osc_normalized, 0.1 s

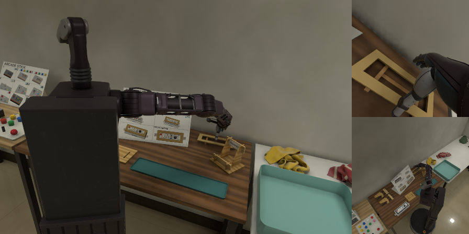R 367 -667 53, 6 5 -100, 89 -46 2, 81, tips 12 -23 97, 18 99 99, 3 100 99, -10 100 96, -24 97 79. Base. Camera -726 -153 722, 88 -20 -44, -19 -98 7

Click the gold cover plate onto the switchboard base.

[-0.001, 0.000, -0.037, 0.000, 0.000, 0.000, -1.00, 0.003, -0.006, -0.004, 0.000, 0.000, 0.000, 0.000, 0.000, 0.000, 0.000, -0.017, 0.011, 0.004, -0.007, 0.007, 0.000, 0.000, 0.000]
